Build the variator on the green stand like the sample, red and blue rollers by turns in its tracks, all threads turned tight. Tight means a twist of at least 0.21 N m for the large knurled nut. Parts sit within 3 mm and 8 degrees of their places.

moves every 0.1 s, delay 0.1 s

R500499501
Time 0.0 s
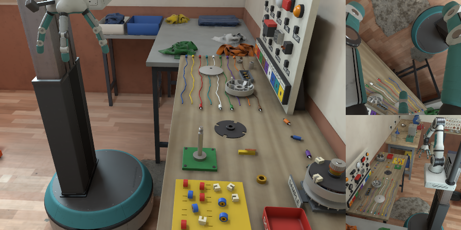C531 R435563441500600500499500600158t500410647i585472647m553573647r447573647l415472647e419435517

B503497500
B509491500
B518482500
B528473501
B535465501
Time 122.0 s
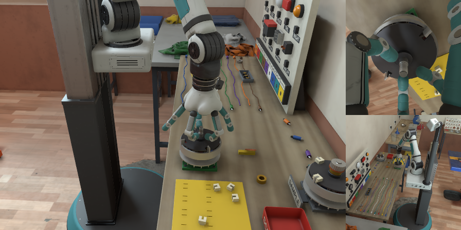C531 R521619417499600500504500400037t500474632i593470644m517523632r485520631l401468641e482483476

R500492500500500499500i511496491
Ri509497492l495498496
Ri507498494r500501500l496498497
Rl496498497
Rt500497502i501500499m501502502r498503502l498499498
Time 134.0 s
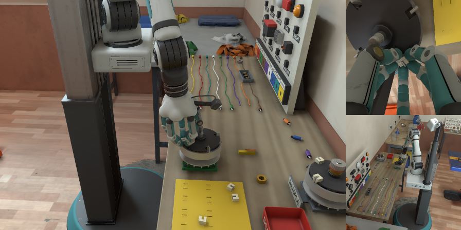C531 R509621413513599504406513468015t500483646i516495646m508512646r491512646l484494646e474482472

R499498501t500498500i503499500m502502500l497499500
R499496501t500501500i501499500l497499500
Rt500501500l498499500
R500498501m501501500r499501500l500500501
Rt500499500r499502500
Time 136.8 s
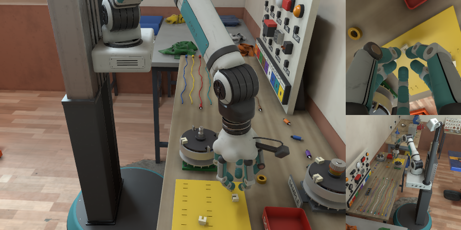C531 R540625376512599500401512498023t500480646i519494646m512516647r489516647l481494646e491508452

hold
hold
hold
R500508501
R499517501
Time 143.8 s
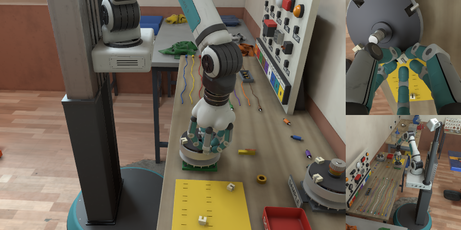C531 R526620404496599512532513406022t500480647i518494647m511515647r490515646l482494646e487493464

R505483493499493500500i501500500
R512493484499487499500
R519507475500481500500
R524519468500475500500
R524523468500476500500
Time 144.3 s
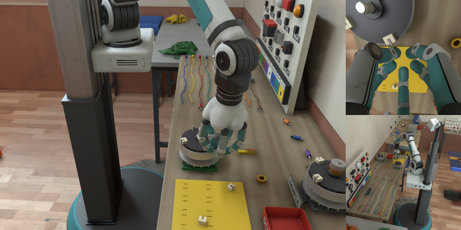C531 R532617395493599511554513417023t500480647i519494647m512516646r489516647l481494646e490497461

R519518475499484500500
R512510485499492500500
R504503495499497499500
hold
hold
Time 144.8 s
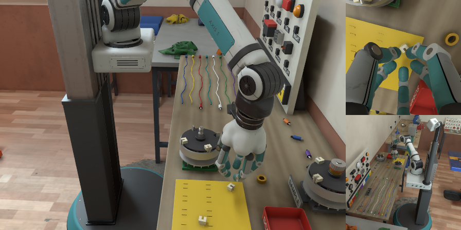C531 R540625385492599509571512431023t500480647i519494647m512516646r489516647l481494646e497511453

R499499501500500500500
hold
hold
R499507501
R499516501
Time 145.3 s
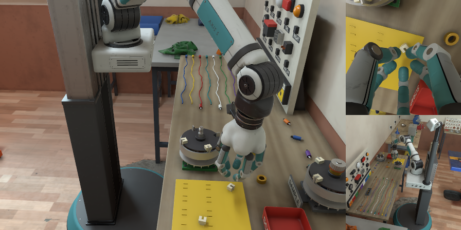C531 R540625385492599509571512431023t500480647i519494647m512516646r489516647l481494646e496511453

R499522501
R500522501
R499518501
R499514501t500502500i498500500m499499500r501498500l501500500
R499508501t500506500i495501500m497496500r503495500l504501500
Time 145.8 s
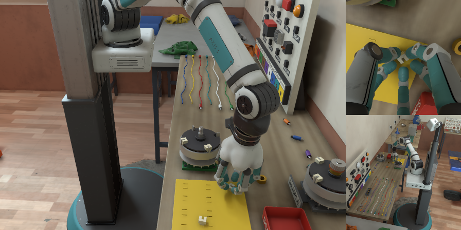C531 R540636385491599509571512431023t500480647i519494647m512516646r489516647l481494646e498517450

R499503501
Rt500506500i495502500m497496500r503495500l504501500
Rt500501500i497501500m497496500r501499500l505502500
Rt500504498i496502498m498496498r503496497l504501498
Rt500509494i489503493m494491493r507490492l510503493
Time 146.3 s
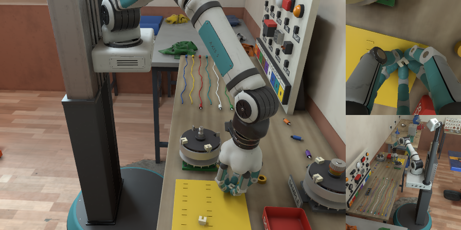C531 R540638385492599509571512431014t500485648i515495648m509512648r491512648l485495647e499518450

Rt500513492i483505489m490486489r511485489l516505489
Rt500514492i482505488m490485489r510485489l517505489
Ri483505489m491486490l516504490
Rr508485490
R499496501m492487491
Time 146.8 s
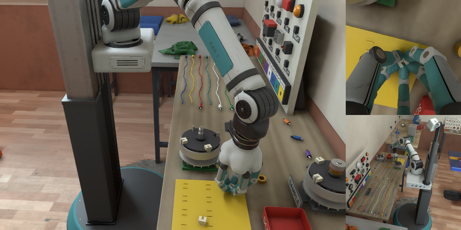C531 R540638385492599509571512431010t500486646i513496646m507511646r493511646l486496645e499518450

R499485502500497500500
R499473506500492500500
R497464517500478499500
R494461530500464498500
R492467542500457498500i483503490m493486491r507485491l516503491
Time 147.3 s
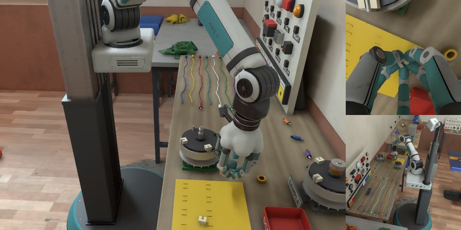C531 R539626390491599506586511450010t500486646i513496646m507511646r493511646l486496645e497510454

R491478549500456499500
R491485552500457500500
R491487551501460501500
R493489541501473501500
R494492529501487501500
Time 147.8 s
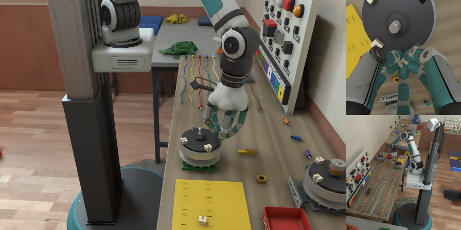C531 R535616416490599499596510525010t500486647i513496646m507511646r493510646l486496646e491488474

R496496515501495501500
R499498505
hold
hold
R499505500m494486491r506485491l517503490
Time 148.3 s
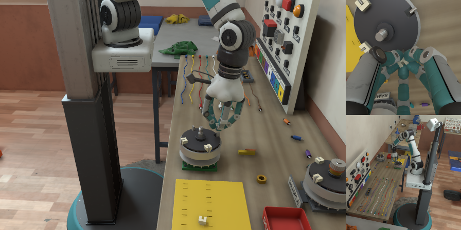C531 R534614422489599498594511532010t500486647i513496646m507511646r493510646l486496646e489484479

R499510500
R500510500
R500507500
R500505501
R499504501
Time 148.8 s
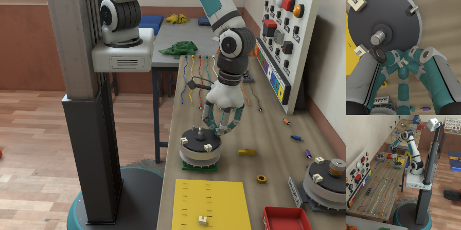C531 R534619421489599499594511532010t500486647i513496646m507511645r493510646l486495646e491486477

R499503501t500514492i482503489m495486492r506486491
R499503501
hold
hold
hold
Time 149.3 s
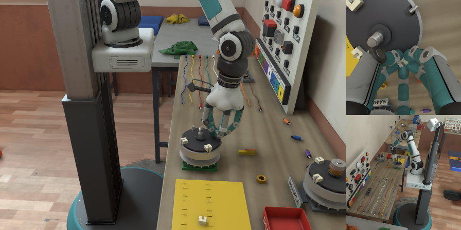C531 R534620422489599499594511532010t500486647i513495646m507510646r493510646l486495646e492487476

R499500500t500507496i491502495m498493496r503493496l509502495
R499501500t500501500i499500500m499500500r500499500l501500500
Rt500499500i501500500m500501500r500501500l499500500
Rr499500500
Rt500499499i500500499m501500499r499500499l499500499
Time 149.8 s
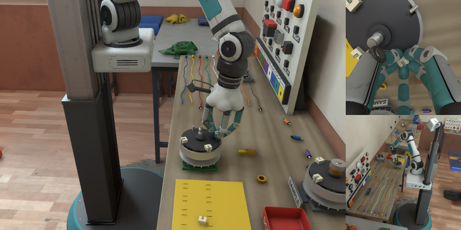C531 R534621422489599499594511532014t500484647i515495647m508512646r492512647l484495646e492487476

Ri501500499m501500499r499500499
Rt500497499i503499499m503503499r498503499l496499499
Rt500496500i504499500r497503500l496498500
R500497501t500498500i503499500m501502500r498502500
R500496501l497499501
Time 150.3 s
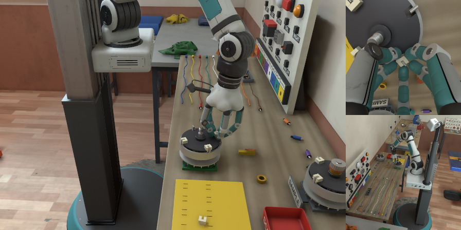C531 R534621422489599499594511532020t500480646i518494646m510514645r490514646l481494645e492487476

R499497500i500500501m500500501l499500501
Rm501500501r499501501l501500501
Rm501501501l502501501
hold
R499497501
R499487501
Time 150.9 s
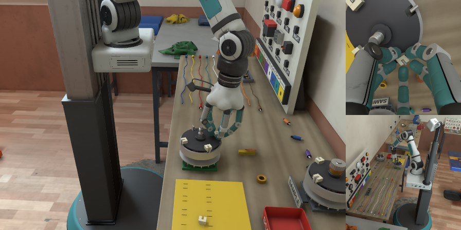C531 R534620421489599498594511532022t500481647i519494647m511515646r489515647l481494647e491487476

R499478499
R497479491499499500500
R494487480499497500500
R491497466500490499500
R487504455500482499500
